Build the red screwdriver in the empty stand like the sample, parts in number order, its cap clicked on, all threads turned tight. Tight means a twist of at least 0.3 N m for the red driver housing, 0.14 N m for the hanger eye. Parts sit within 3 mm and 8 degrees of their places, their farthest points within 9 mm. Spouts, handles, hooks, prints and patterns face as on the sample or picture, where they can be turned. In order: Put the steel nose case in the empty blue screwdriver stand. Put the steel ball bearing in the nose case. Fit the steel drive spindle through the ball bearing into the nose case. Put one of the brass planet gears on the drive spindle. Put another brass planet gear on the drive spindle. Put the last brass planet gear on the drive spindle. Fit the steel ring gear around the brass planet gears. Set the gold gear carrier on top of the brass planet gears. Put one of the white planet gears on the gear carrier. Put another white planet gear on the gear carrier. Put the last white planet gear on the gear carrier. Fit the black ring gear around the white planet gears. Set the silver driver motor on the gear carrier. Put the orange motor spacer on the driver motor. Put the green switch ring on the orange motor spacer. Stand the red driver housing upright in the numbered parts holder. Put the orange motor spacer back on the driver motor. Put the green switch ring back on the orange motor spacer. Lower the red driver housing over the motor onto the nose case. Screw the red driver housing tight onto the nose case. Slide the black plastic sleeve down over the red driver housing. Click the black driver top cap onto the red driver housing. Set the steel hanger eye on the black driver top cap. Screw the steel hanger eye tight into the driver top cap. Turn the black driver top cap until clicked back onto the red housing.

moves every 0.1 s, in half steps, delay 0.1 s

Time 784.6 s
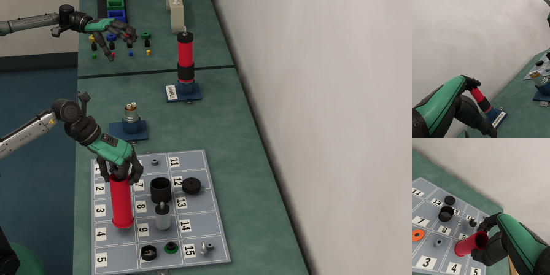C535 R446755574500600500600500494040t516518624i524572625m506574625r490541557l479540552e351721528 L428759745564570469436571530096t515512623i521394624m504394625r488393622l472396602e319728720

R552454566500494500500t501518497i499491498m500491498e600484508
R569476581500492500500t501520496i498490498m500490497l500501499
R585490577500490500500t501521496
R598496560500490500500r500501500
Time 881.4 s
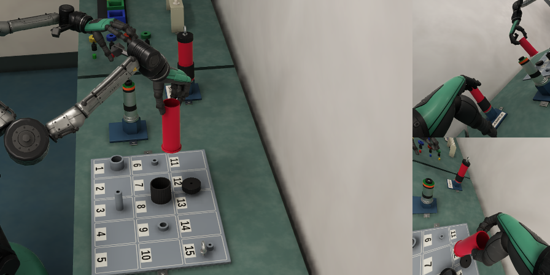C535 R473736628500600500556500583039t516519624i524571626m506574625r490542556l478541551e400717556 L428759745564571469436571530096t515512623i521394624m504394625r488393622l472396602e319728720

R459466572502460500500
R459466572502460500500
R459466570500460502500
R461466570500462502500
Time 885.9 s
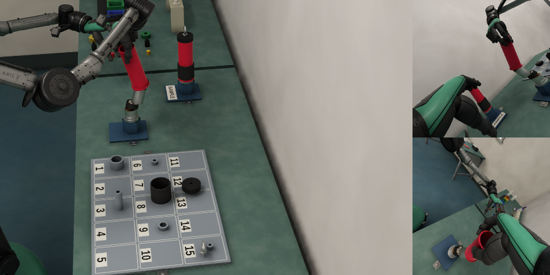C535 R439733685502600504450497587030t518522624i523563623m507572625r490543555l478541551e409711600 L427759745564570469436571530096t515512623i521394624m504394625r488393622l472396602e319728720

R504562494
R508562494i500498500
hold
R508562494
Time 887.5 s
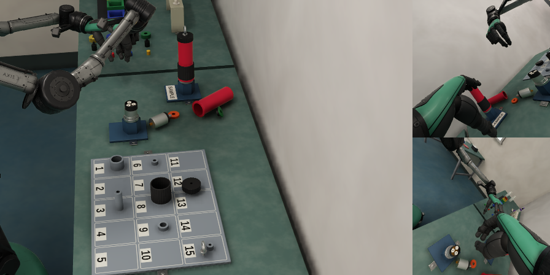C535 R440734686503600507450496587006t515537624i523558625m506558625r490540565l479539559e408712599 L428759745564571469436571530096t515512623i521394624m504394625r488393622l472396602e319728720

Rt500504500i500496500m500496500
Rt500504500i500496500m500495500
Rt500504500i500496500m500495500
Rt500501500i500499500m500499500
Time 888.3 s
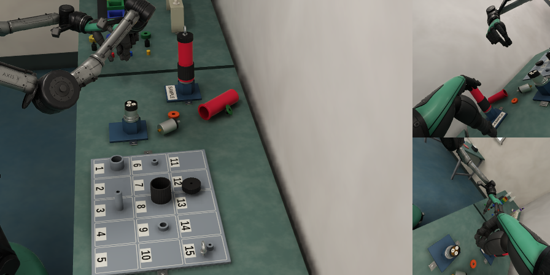C535 R440734686503600507450496587000t515544623i524551625m506550625r490540564l479539557e408712599 L428759745564570469436571530096t515512623i521394624m504394625r488393622l472396602e319728720

Rt500501500i499499500m501500500r500500497l501501498
Rr500500497l500500498
Rm500499499r500501498l500500498
Rt500503499i500498499m500498499l500500499
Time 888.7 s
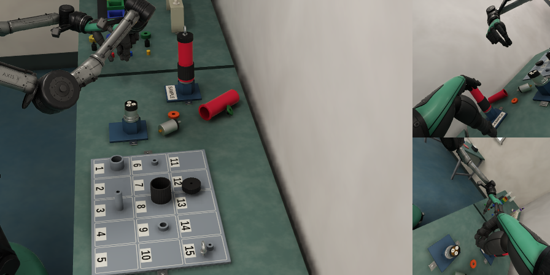C535 R440734686503600507450496587000t515543624i523552626m506551625r490540560l479540554e408712599 L428759745564571469436571530096t515512623i521394624m504394625r488393622l472396602e319728720

L500500500
R500506498500506500500r499501501l500500501
R500512498500514500500
R500518498498522502500
R500520500498528502500
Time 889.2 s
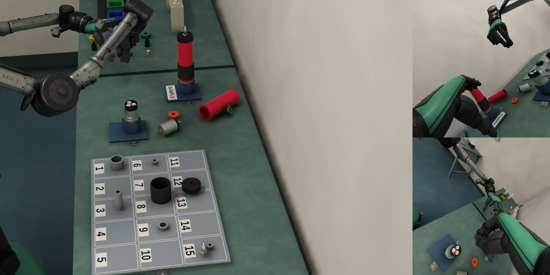C535 R440736686503600506456496590000t515543624i524552625m506551625r490541560l478540555e407713598 L428759745564570469436571530096t515512623i521394624m504394625r488393622l472396602e319728720

R500524498498530502500
R500526498500530502500
R500526498500530502500
R500524500498532502500
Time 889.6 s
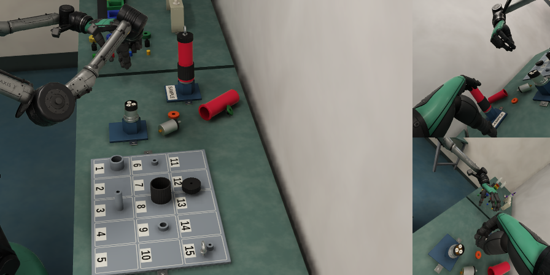C535 R440741686502600505476496597000t515543624i524552625m506551625r490541561l478540555e405717594 L428759745564570469436571530096t515512623i521394624m504394625r488393622l472396602e319728720

R500524500498532502500
R500524500498530502500
R500526498500530502500
R500524498500530500500
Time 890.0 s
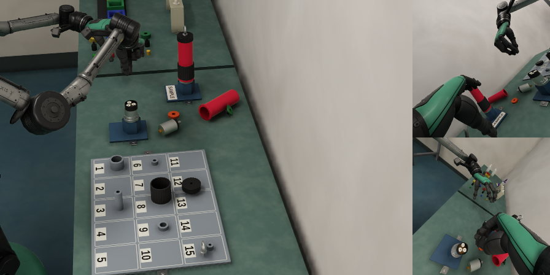C535 R441746686501600503497497600000t515543624i524552625m506551625r490541561l478540555e402722591 L428759745564570469436571530096t515512623i521394624m504394625r488393622l472396602e319728720

R500526498498532500500
R500524500498530500500
R500524500498530502500
R500524500498530502500
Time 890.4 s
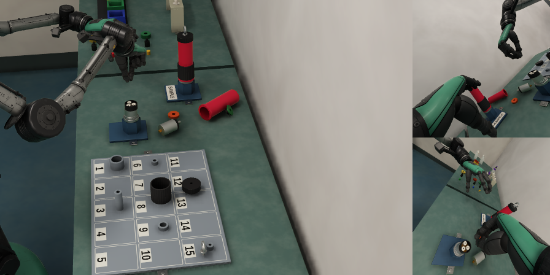C535 R441751685501600502519498598000t515543624i524552625m506551625r490541561l478540555e399725589 L428759745564571469436571530096t515512623i521394624m504394625r488393622l472396602e319728720

R500524498498532500500
R500524498498532500500
R500524498498530500500
R500526500498530500500
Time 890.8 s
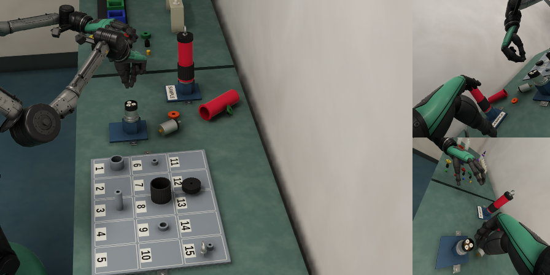C535 R441756685500600501541499591000t515543624i524552625m506551625r490541561l478540555e396728589 L428759745564571469436571530096t515512623i521394624m504394625r488393622l472396602e319728720

R500536500498526500500
R500544500498520500500
R500546498498512500500
R500536498
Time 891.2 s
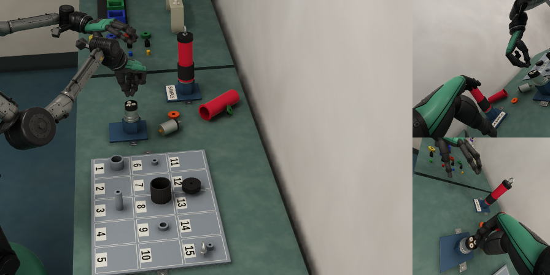C535 R441764685500600499556501583000t515543624i524552625m506551625r490541561l478540555e392731590 L428759745564571469436571530096t515512623i521394624m504394625r488393622l472396602e319728720

R498524498
hold
hold
hold
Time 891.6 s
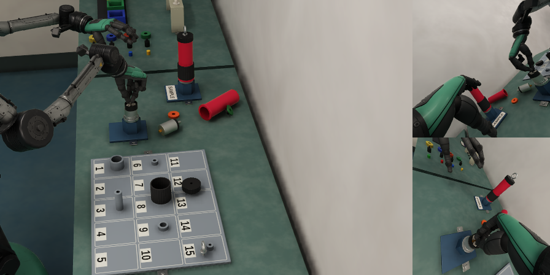C535 R441768685500600499556501583000t515543624i524552625m506551625r490541561l478540555e391732589 L428759745564570469436571530096t515512623i521394624m504394625r488393622l472396602e319728720

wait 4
R504504502502500500500
R506508504
R506510504
R502510502
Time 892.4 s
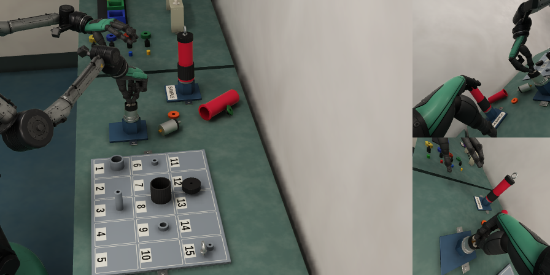C535 R442769685500600500556500583000t515543624i524552625m506551625r490541561l478540555e391732590 L428759745564571469436571530096t515512623i521394624m504394625r488393622l472396602e319728720

hold
hold
R500502498500492500500t501506498i499497499m500497498r500500499
R500502498500484500500t500503499i499498499m500498499
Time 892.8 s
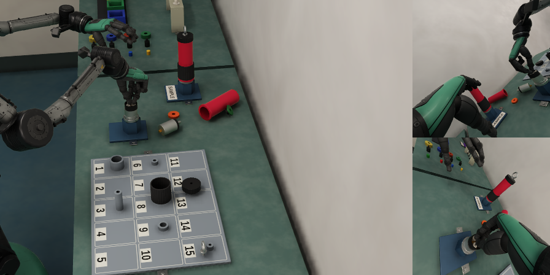C535 R442770686500600500556500583000t515543624i524552625m506551625r490541561l478540555e391732590 L428759745564570469436571530096t515512623i521394624m504394625r488393622l472396602e319728720

R500502498500478500500
R498502498500476500500t500503499
R498502498500478502500m499499499
R500502498500482502500i500498500r500500501
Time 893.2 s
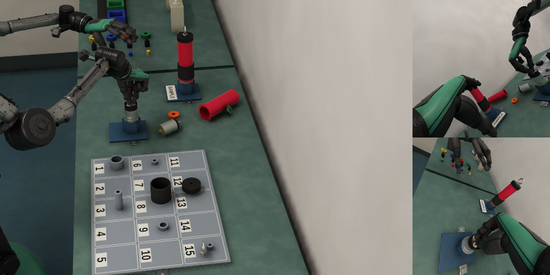C535 R442770685500600500543500590000t515543624i523552625m507551625r490541560l478540555e393731589 L428759745564570469436571530096t515512623i521394624m504394625r488393622l472396602e319728720

R500500500500488500500
R500496500
R498488500m500498499
R500482500
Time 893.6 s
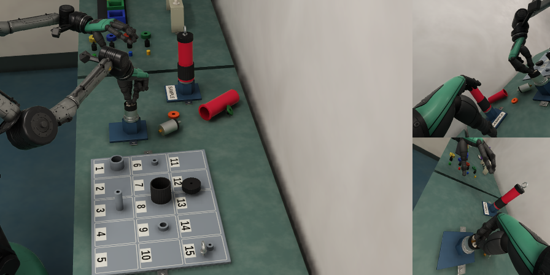C535 R442769685500600500536500593000t515543624i524552626m506551625r490541561l478540555e394730589 L428759745564571469436571530096t515512623i521394624m504394625r488393622l472396602e319728720

R500486500
hold
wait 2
Rt500501500i500501500m500501500
Rt500489501i501511501m501511501r500500502l500500502
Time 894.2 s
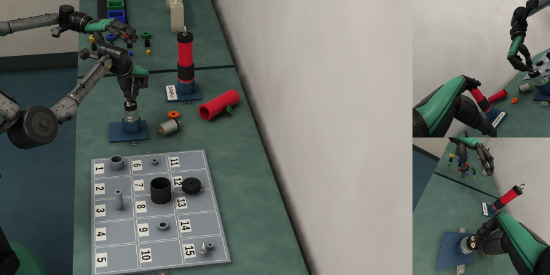C535 R442767685500600500536500593000t515543624i524552626m506551625r490541561l478540555e394730589 L428759745564571469436571530096t515512623i521394624m504394625r488393622l472396602e319728720

Rt500477501i501525501m501521501r500500503l501498503
Rt500474500i500520500m500523500r500501503l501499503
Ri499515499m500516500r500500502l501499502
Rr500500502l500500502
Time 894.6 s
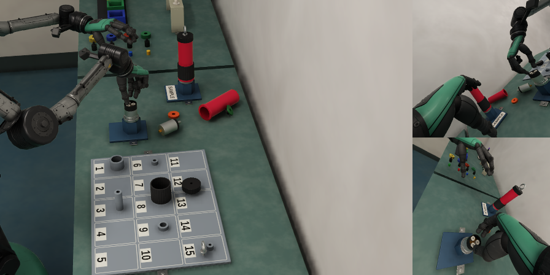C535 R442767685500600500536500593033t515523625i525572627m507571626r490541564l479539558e394730589 L428759745564571469436571530096t515512623i521394624m504394625r488393622l472396602e319728720

hold
Rr500499501
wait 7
Rt500505500i500494500m500495500
hold
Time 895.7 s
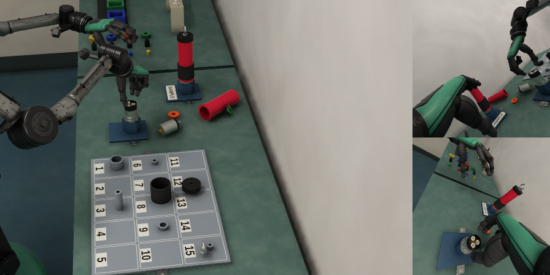C535 R442767685500600500536500593049t515515624i524578626m507578626r490540566l479539560e394730589 L428759745564571469436571530096t515512623i521394624m504394625r488393622l472396602e319728720

Rt500505500i500494500m500494500
Rt500504500i500494500m500494500
Rt500504500i500494500m500494500
Rt500504500i500494500m500494500
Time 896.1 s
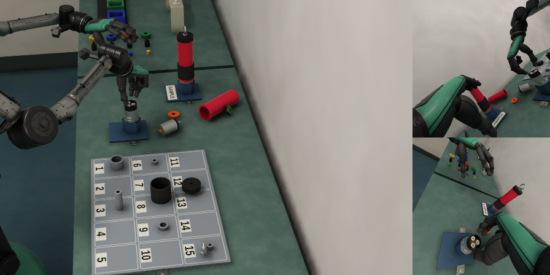C535 R442767685500600500536500593035t515520624i524571626m507571626r490540566l479539560e394730589 L428759745564571469436571530096t515512623i521394624m504394625r488393622l472396602e319728720

Rt500504500i500494500m500494500
Rt500504500i500494500m500494500
Rt500504500i500493500m500494500
Rt500504500i500493500m500494500
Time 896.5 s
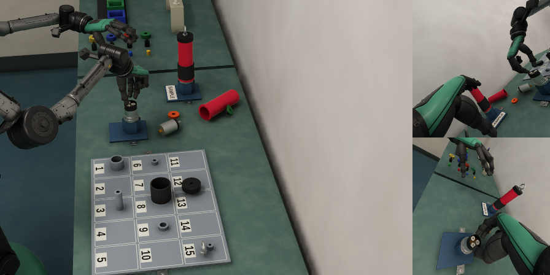C535 R442767685500600500536500593023t515525624i524563626m506563626r490540566l479539560e394730589 L428759745564571469436571530096t515512623i521394624m504394625r488393622l472396602e319728720

Rt500505500i500493499m500494499
Rt500505500i500493499m500494499
Rt500505500i500494500m500495500
Rt500505500m500495500
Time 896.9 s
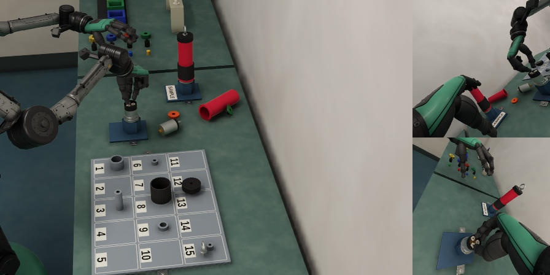C535 R442767685500600500536500593009t515531624i524554625m507555625r490540566l479539560e394730589 L428759745564571469436571530096t515512623i521394624m504394625r488393622l472396602e319728720

Rt500505500
Rt500505500
Rt499505500
Rt499505500
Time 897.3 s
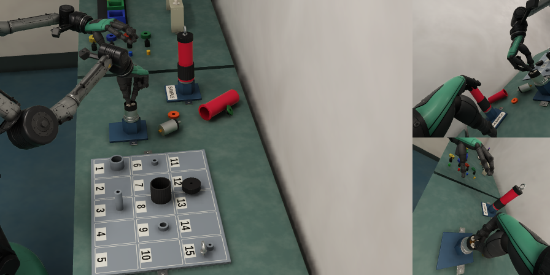C535 R442767685500600500536500593000t516537624i524550626m507551625r490540566l479539560e394730589 L428759745564571469436571530096t515512623i521394624m504394625r488393622l472396602e319728720

Rt500504500
Rt501505498i499498499m500498499r500500499l500500499
Rt501506498i499497499m499497499r500500497l501501498
R500500500500502500500t500503498i499498499m499498499l501500497
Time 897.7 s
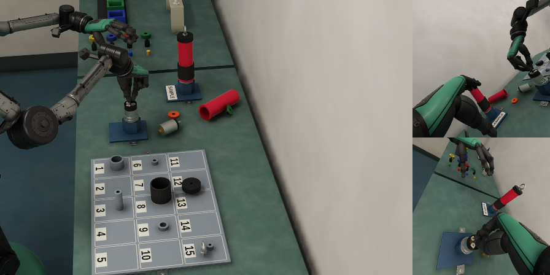C535 R442767685500600500536500593000t515541624i524550626m507551625r490540565l479539559e394730589 L428759745564571469436571530096t515512623i521394624m504394625r488393622l472396602e319728720

R500500500500504500500t500503499m500498499r500500497l501500497
R498502500500506500500r500501498l500501498
R498504500500506500500r500501498
R498504500500508500500l500501499
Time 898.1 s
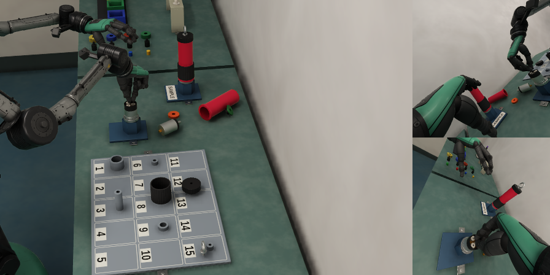C535 R441768685500600500539500592000t515541624i523550625m507550625r490541562l479540556e394730589 L428759745564571469436571530096t515512623i521394624m504394625r488393622l472396602e319728720

R500504498500508500500
R500504498500508500500
R500504500500508500500
R500504500
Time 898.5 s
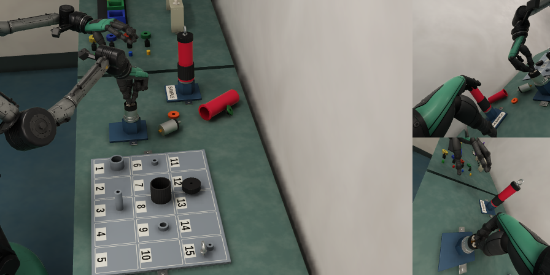C535 R441769685500600500544500590000t515541624i523550625m507550625r490541561l479540555e393731588 L428759745564570469436571530096t515512623i521394624m504394625r488393622l472396602e319728720

R500506500500502500500
R500508498
hold
hold
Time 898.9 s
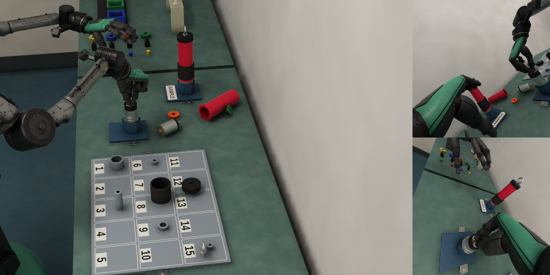C535 R441770685500600500546500589000t515541624i523550625m507550625r490541561l479540555e392731589 L428759745564571469436571530096t515512623i521394624m504394625r488393622l472396602e319728720

R500502500500494500500
R500502500500488500500
R500502500500482500500
R498502500500480500500
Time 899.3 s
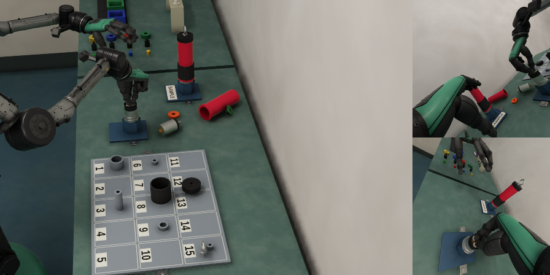C535 R441770685500600500541500591000t515541624i523550625m507550625r490541561l479540555e393731589 L428759745564570469436571530096t515512623i521394624m504394625r488393622l472396602e319728720

R500502500500480500500
R500500498500484500500
R500498498500490500500
R500496500
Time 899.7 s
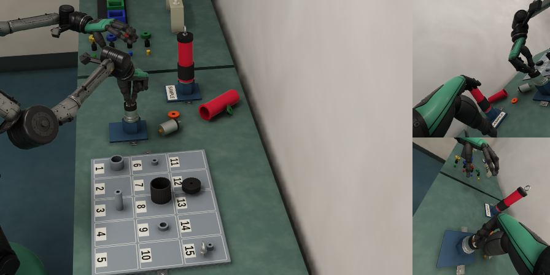C535 R441770685500600500529500596000t515541624i523550625m507550625r490541561l479540555e395730588 L428759745564570469436571530096t515512623i521394624m504394625r488393622l472396602e319728720

R500488500
R500480500
R500484500
hold
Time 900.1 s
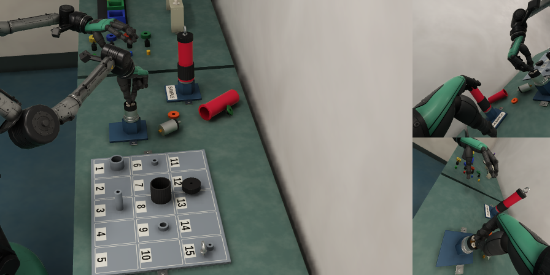C535 R441767685500600500528499596000t515541624i523550625m507550625r490541561l479540555e395729588 L428759745564570469436571530096t515512623i521394624m504394625r488393622l472396602e319728720

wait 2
Rt500497500i501506501m500506501r500500501l500499501
Rt500484501i503518502m500518502r500499503l500500502
Rt500476500i502526500m500526501r500499505l500500503
Rt500479500i500520499m500521499
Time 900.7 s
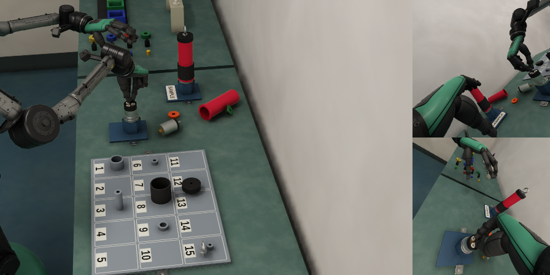C535 R441767685500600500528500596006t515536624i525557626m507557626r490541562l478540556e395729588 L428759745564571469436571530096t515512623i521394624m504394625r488393622l472396602e319728720

Ri498512499l500500502
hold
Rt500499500l500499501
hold
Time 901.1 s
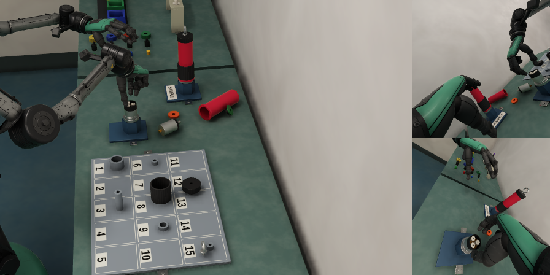C535 R441767685500600500528500596047t515515624i524578626m507578625r490540566l478540559e395729588 L428759745564571469436571530096t515512623i521394624m504394625r488393622l472396602e319728720

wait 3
Rl501500500
hold
hold
R500482500
R500462500
R504442500500504500500
R506438500500512502500
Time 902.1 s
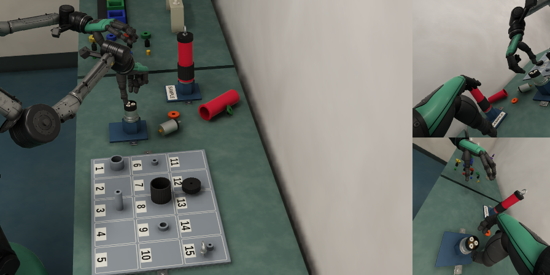C535 R441764685500600501528499596048t515515625i524578626m507578625r490540566l479539559e396728588 L428759745564571469436571530096t515512623i521394624m504394625r488393622l472396602e319728720

R510442500500520500500
R512450502498528500500
R514456501498530500500
R516458501500532500500
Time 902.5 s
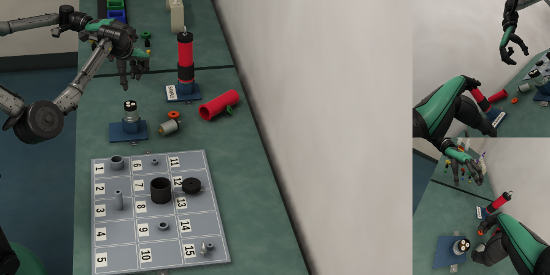C535 R443752685500600500540500591048t515515625i524578626m507578625r490540566l479539559e398726590 L428759745564571469436571530096t515512623i521394624m504394625r488393622l472396602e319728720

R516460499500532500500
R514460499500532500500
R514458501500530500500
R514460501500530500500
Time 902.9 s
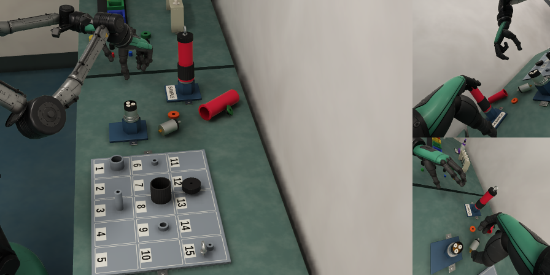C535 R446744685499600500560500580048t515515625i524578626m507578625r490540566l479539559e399725593 L428759745564571469436571530096t515512623i521394624m504394625r488393622l472396602e319728720

R512470500498524500500
R508478500498516498500
hold
R500496500500502500500
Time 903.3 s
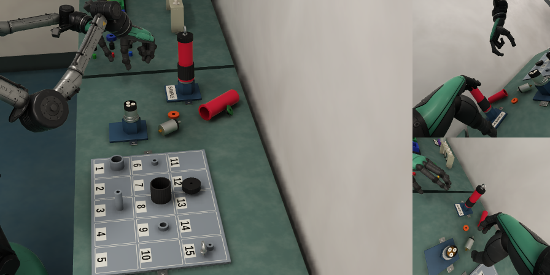C535 R449737685500600500573500569048t515515625i524578626m507578625r490540566l479539559e400723596 L428759745564570469436571530096t515512623i521394624m504394625r488393622l472396602e319728720

hold
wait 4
R500500496 L500500498
R502500492 L502500494 B501501502
R501500486500502500500 L504500488500502500500 B502502504
